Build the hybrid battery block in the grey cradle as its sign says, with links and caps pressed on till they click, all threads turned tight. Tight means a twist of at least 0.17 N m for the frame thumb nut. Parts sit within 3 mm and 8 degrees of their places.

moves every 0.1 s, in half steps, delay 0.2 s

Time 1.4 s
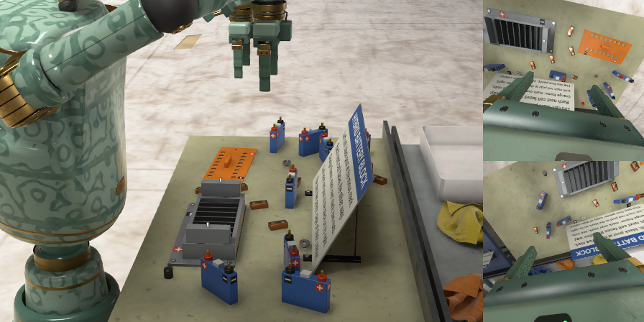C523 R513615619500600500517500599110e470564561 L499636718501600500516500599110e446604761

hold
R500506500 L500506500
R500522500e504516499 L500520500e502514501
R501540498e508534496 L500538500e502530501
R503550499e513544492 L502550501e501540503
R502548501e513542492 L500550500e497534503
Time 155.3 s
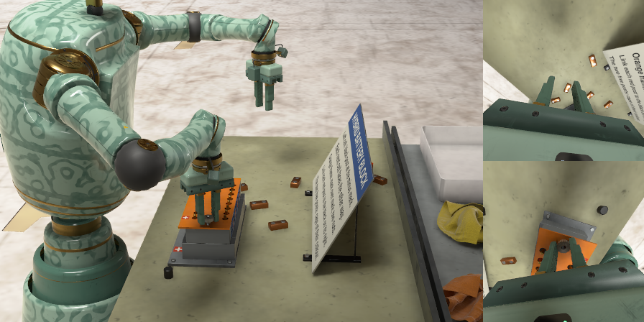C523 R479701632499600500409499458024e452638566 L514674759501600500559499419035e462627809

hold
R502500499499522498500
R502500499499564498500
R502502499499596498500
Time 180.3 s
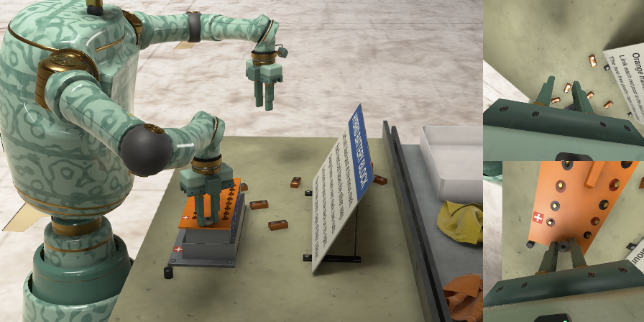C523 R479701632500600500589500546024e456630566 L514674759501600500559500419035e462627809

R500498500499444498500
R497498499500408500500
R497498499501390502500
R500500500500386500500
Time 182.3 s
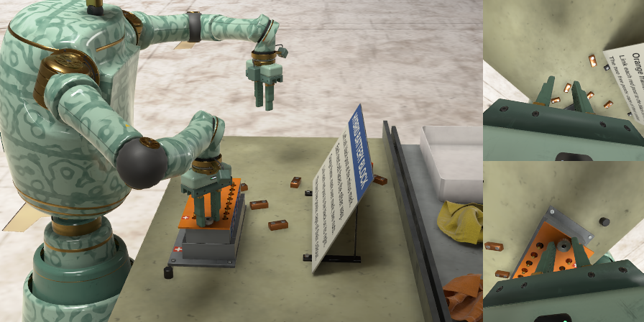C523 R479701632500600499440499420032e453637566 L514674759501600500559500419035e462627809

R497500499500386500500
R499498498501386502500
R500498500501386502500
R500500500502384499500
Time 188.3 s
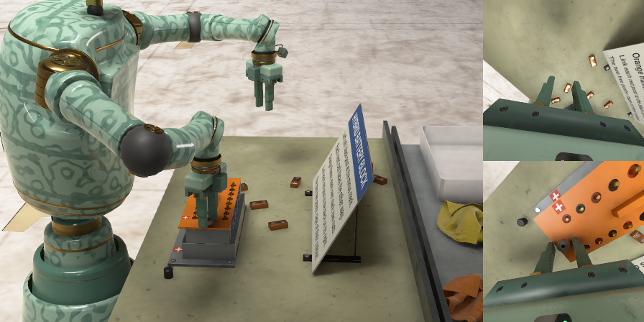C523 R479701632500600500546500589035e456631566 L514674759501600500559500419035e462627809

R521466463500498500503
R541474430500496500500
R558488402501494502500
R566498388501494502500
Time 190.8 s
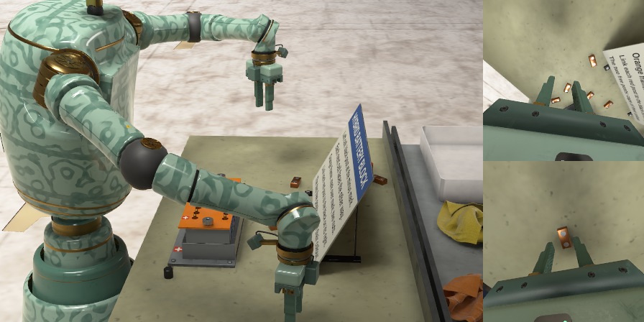C523 R522718559499600500531500595038e455639568 L514674759501600500559499419035e462627809

R501524502
R500512500
hold
hold
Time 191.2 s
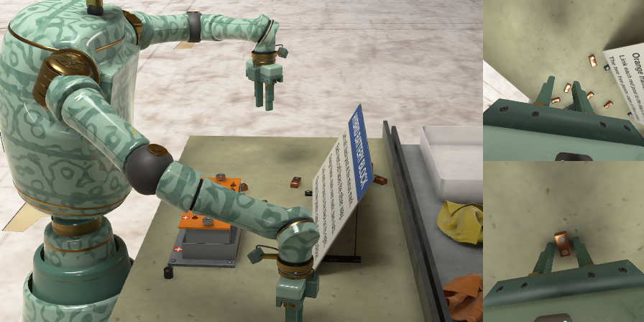C523 R523725560500600500529500596038e457642571 L514674759501600500559500419035e462627809

R497500499500500500462
hold
hold
R500500500
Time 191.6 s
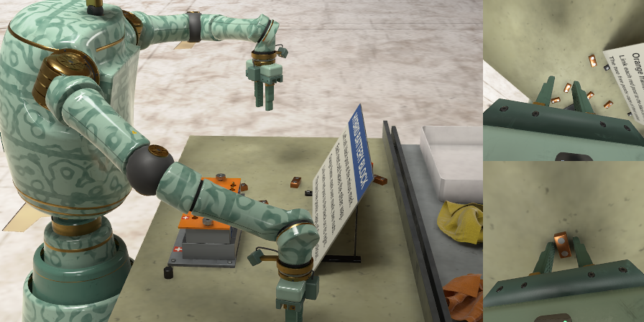C523 R523725559500600500529500596021e456642571 L514674759501600500559500419035e462627809

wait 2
R498478508500496500500
R494456522500490500500
R484448559500476500500e477464467
R474454599501460502500e479468470
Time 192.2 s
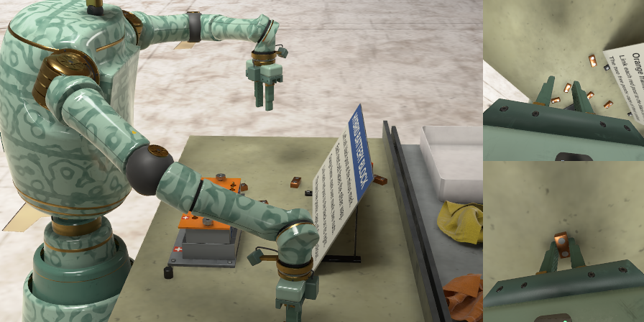C523 R523722560500600500528500596021e455640568 L514675759500600500559500419035e462627809

R469462622501450502500e485478481
R466468628501448502500e495486491
R466468630503446501500
R466470630503446501500
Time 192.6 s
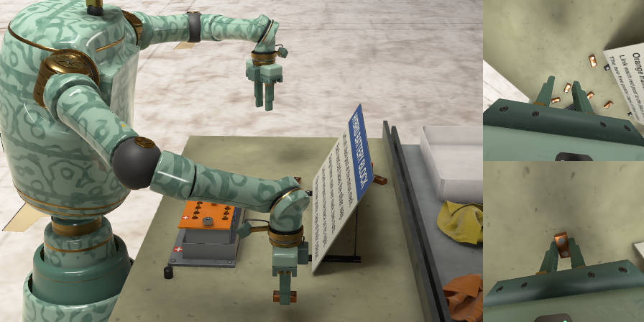C523 R518714581500600500499500600021e451635564 L514674759500600500559500419035e462627809

R467468632500446500500
R467468632500446500500
R467468632501446502500
R466470630501446502500
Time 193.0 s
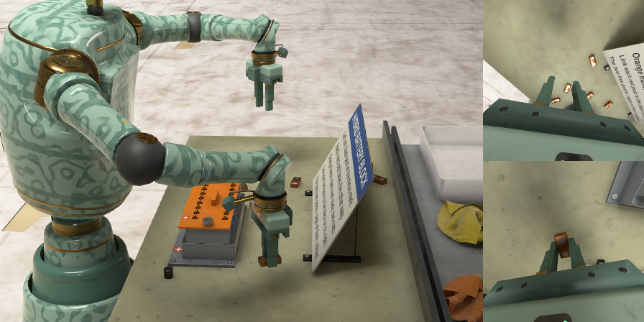C523 R511708608500600500461500592021e456634567 L514674759500600500559500419035e462627809

R466470630501446502500
R466470630503446501500
R468468629502446499500
R467468627500448500500
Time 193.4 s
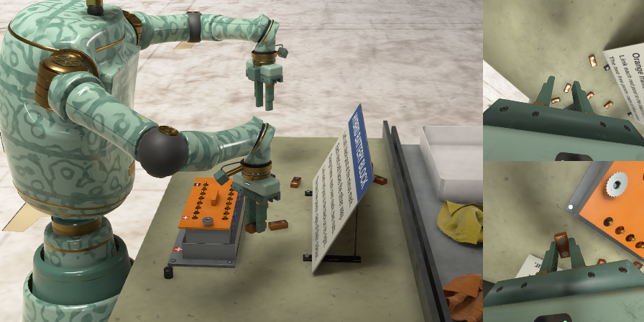C523 R504702635499600500429500570021e466634578 L514674759500600500559500419035e462627809

R467470627500448500500
R468472625502448499500
R468478620503450501500
R471488609501454502500
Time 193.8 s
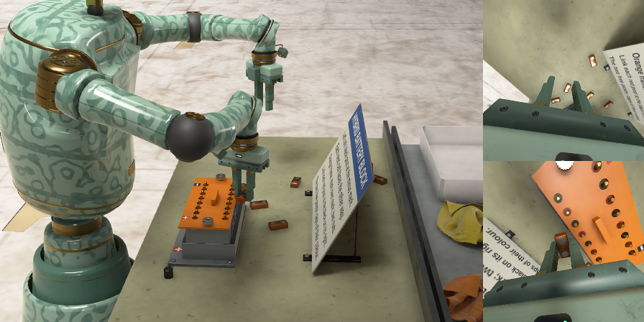C523 R498696662500600500408500538021e477632596 L514674759500600500559500419035e462627809

R481508577500468500500
R488522541502484499500
R496518514502494499500
R499506503
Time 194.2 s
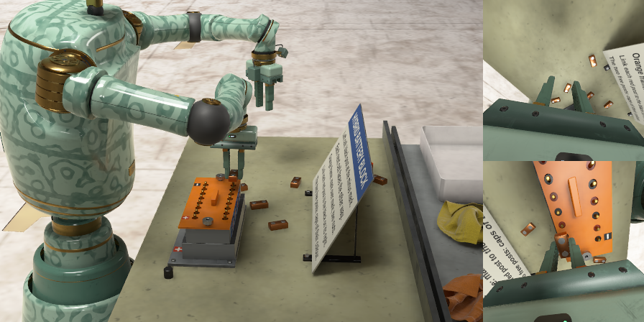C523 R493696682499600499401499511021e481634611 L514675759500600500559500419035e462627809

hold
hold
R497500499
R497506499
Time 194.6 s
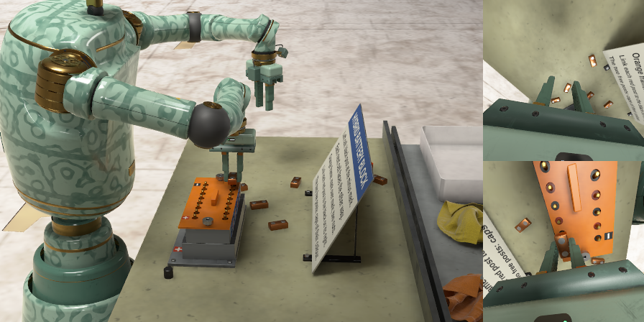C523 R493697683499600500400499510021e481635612 L514674759501600500559499419035e462627809

R498510501502500499500
R498510501
R498508501
R498510501
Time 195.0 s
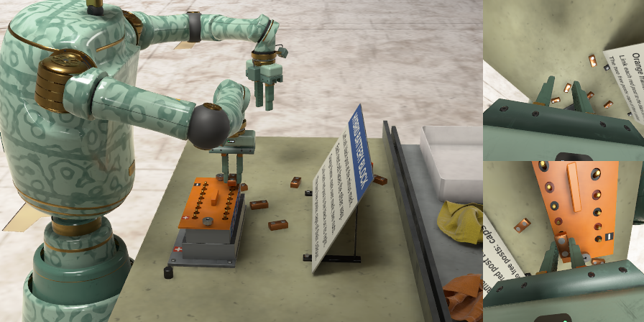C523 R492699683500600500400500509021e481637612 L514674759500600500559500419035e462627809

R498510501
R499510498
R499508498
R500510500
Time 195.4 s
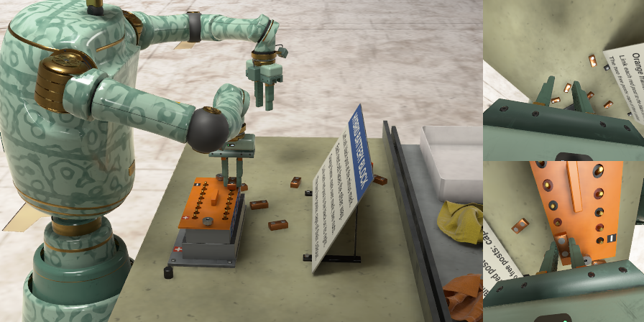C523 R492702683500600501400500510021e480638612 L514674759500600500559500419035e462627809

R500514500
R500520500
R500524500
R499530498
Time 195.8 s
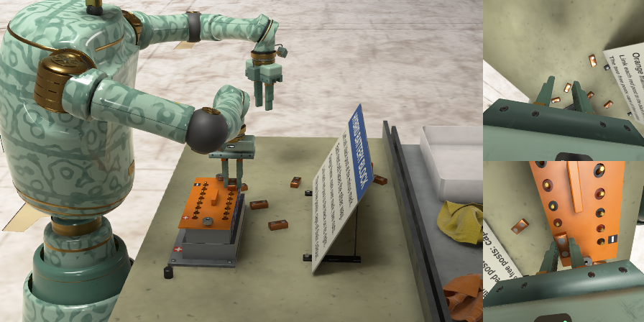C523 R492702683500600500400500510021e480638612 L514674759501600500559499419035e462627809

R502500499
R500500500
hold
hold
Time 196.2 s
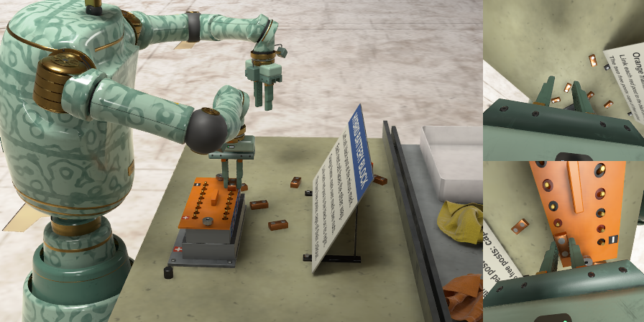C523 R492702683500600500400500510021e480638612 L514675759500600500559500419035e463627809

hold
hold
R498494501
R498490501
hold
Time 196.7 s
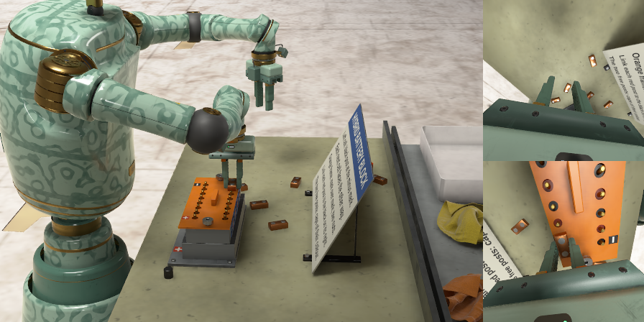C523 R492702683500600500400500510021e480638612 L514674759501600500559500419035e462627809

hold
R497498499500500500500
hold
hold
hold
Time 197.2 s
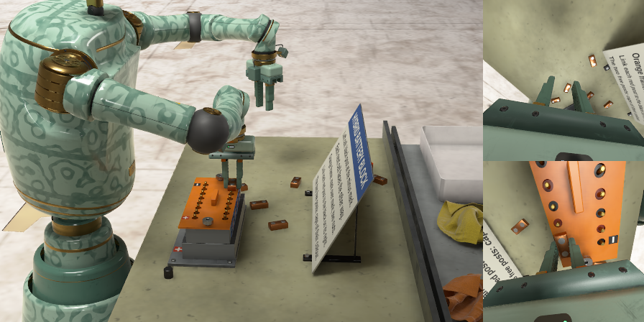C523 R492702683500600500400500510021e480638612 L514674759501600500559500419035e462627809

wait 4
R498498501500500500510
hold
hold
R499486494
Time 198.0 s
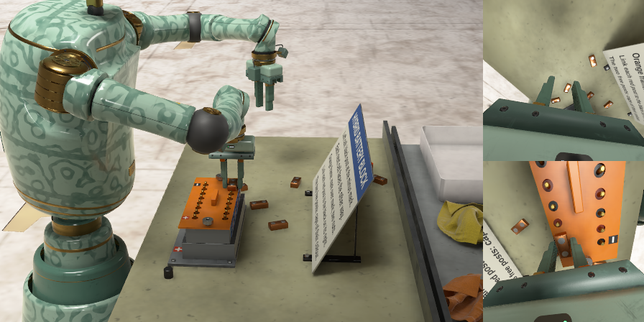C523 R492702683500600500400500510031e480638612 L514674759501600500559500419035e462627809

R499464487
R503452460
R504458425
R504464395
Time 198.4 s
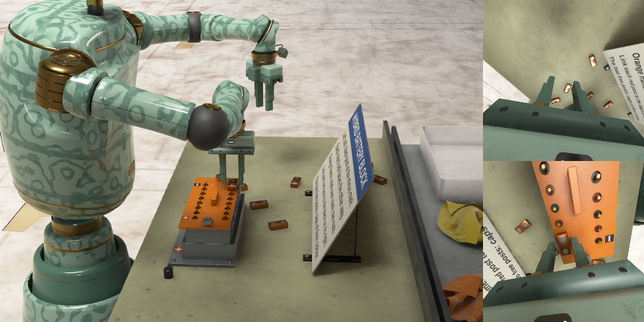C523 R493696679500600500400500510031e481634608 L514674759500600500559499419035e462627809

R504468382
R504472379
R504472379
R504472379499498503500e437486407
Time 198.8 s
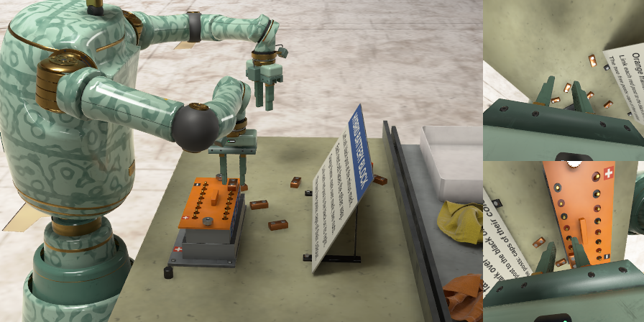C523 R494689656500600501400500510031e473628586 L514674759500600500559499419035e462627809

R504472379
R504472379
R506470378
R504470379
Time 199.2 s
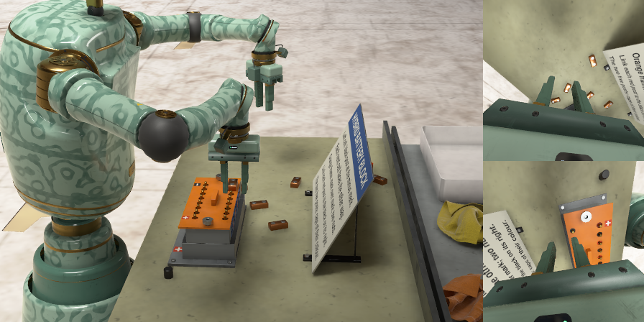C523 R495683631500600501400499509031e459625568 L514674759501600500559499419035e462627809

R504472379497498499500
R505474383
R506476394
R504478416
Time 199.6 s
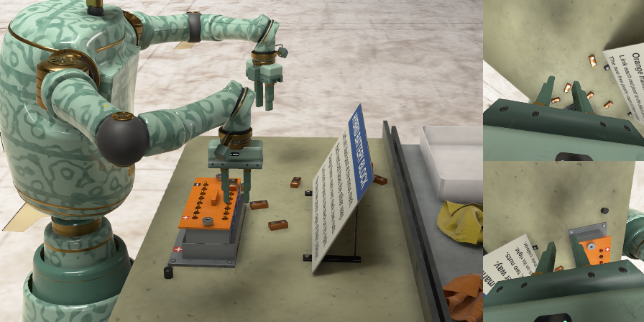C523 R496677606500600501400500508031e443621556 L514674759501600500559499419035e462627809

R501484440
R501492465
R501496486
hold
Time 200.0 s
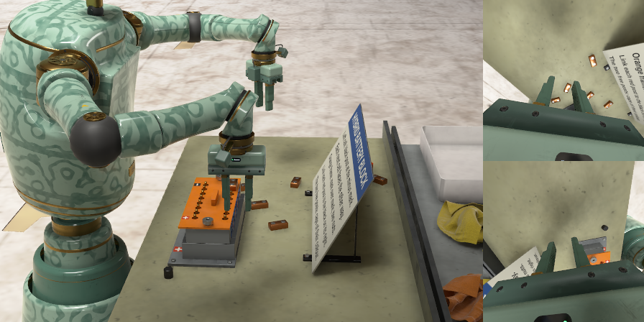C523 R496674592500600500400500508031e436620552 L514674759501600500559499419035e462627809

R498498501500500500500
R498500501 L498500501500500500503
L489506492500506500500
L475516479500518500500
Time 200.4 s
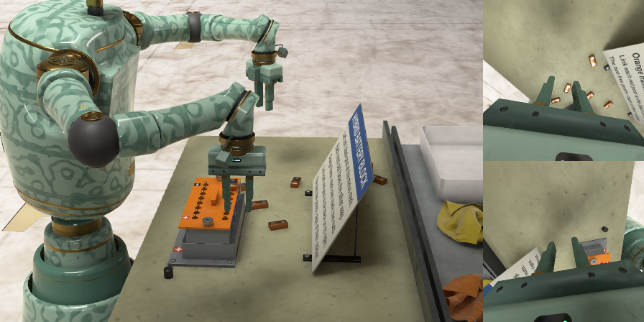C523 R496674592500600500400500508031e436620552 L514674759500600500559500419038e462627809

L454538461500532500500
L433560448500546500500
L420576437498554501500
L415582433498558501500
